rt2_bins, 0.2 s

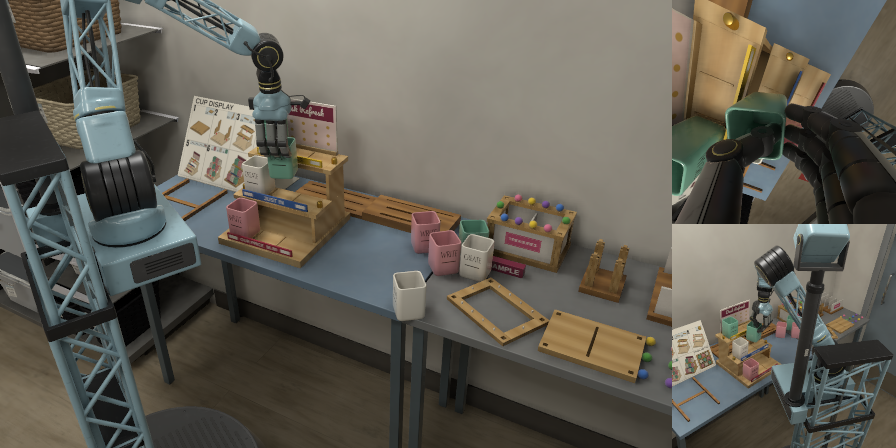R 532 196 307, 4 3 -100, -66 -75 -5, 0, tips 0 -13 175, 30 9 177, 0 9 178, -30 7 178. Base. Camera -137 -1249 1020, 43 74 -52, 85 -52 -3

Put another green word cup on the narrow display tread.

0 123 139 119 130 129 98 255 128 128 128 128 128 128 128 128 128 128 128 128 128 128 128
